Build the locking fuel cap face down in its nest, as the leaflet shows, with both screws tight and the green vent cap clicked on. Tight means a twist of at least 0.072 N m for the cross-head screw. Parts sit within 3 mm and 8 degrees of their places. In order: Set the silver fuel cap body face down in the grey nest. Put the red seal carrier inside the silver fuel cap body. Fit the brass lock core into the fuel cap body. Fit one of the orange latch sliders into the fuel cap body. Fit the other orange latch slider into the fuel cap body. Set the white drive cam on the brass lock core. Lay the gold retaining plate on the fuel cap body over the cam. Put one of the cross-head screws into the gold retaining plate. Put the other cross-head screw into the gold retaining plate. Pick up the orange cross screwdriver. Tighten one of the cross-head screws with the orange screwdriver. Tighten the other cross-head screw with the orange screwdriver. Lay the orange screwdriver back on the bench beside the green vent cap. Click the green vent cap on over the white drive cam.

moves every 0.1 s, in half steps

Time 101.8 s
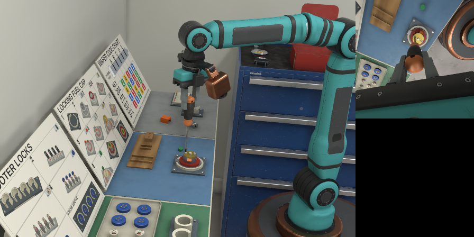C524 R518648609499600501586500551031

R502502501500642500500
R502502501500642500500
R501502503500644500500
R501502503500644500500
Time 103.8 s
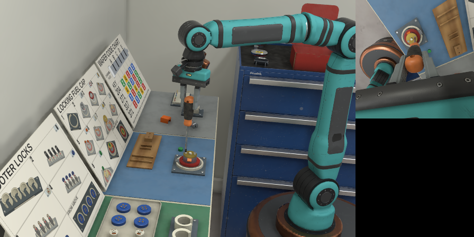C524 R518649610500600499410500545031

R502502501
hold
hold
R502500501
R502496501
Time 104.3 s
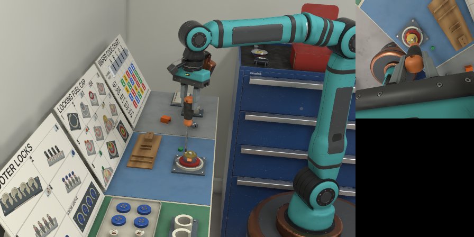C524 R518649610500600499417500555031

R502492501500492500500
R502490501500454500500
R502492501500408500500
R501494503500374500500
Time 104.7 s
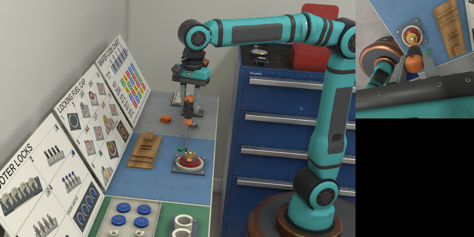C524 R518648610501600499404501526031

R499498502500362500500
R500496500499360502500
R500498500499360502500
R502496501499360502500
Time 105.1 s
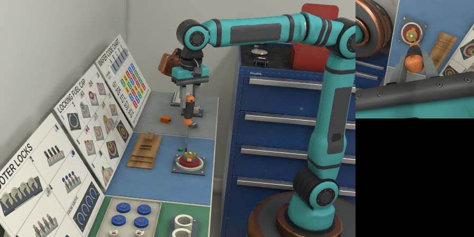C524 R518648610502600499415501447031

R502498501499360502500
R503496499499358502500
R501498498499358502500
R503496499500358500500
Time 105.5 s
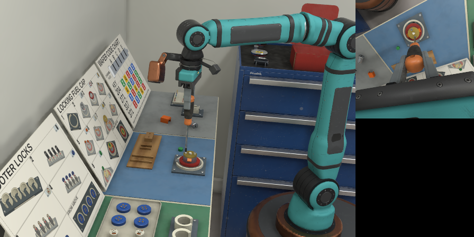C524 R518648610501600500483501402031

R502498501500360500500
R502498501500360500500
R502498501500360500500
R503496499500358500500
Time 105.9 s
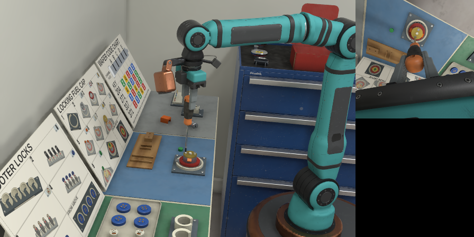C524 R518648610501600502561501421031

R503496499500358500500
R503498499498358499500
R502498501498360499500
R504498502500360500500
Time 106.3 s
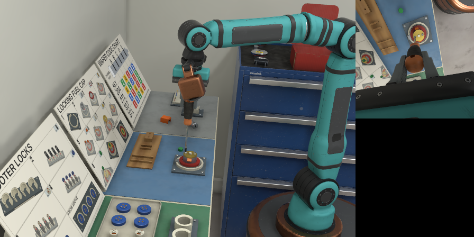C524 R518648609500600501598500482031

R504496502500360500500
R504498502500358500500
R502498501500358500500
R502498501500360500500
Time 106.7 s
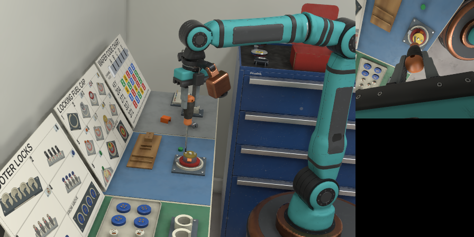C524 R518648610499600500573501568031

R504498502502368501500
R504502502502406501500
R504506502502454501500
R502506501500524500500
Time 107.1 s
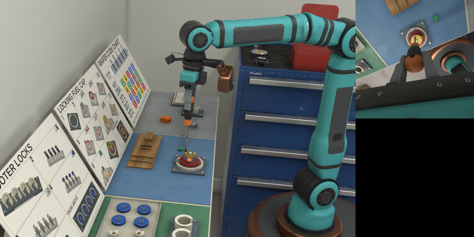C524 R518648610499600500531501595031

R500504500500580500500
R500504500500620500500
R500504500500636500500
R502502501500640500500
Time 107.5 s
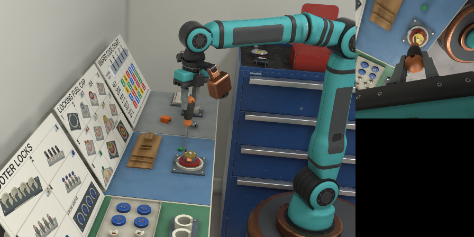C524 R518649609499600501583500556031

R500502500500642500500
R500502500500642500500
R500502500500644500500
R501502503500644500500
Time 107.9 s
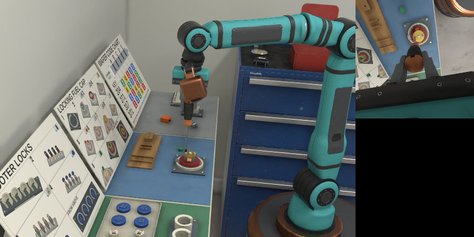C524 R518649609500600502599500487031

R501502503499644502500
R501502503499642502500
R502502501500642500500
R502502501500642500500
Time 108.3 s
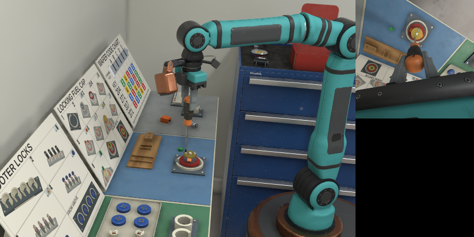C524 R518649610501600501548500412031

R502502501500644500500
R501502503500644500500
R501502503500644500500
R502502501500642500500
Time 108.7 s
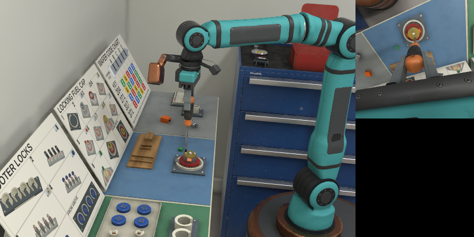C524 R518649610502600499467500405031

R504502502502642501500
R504502502502642501500
R504502502500644500500
R502502501501644498500
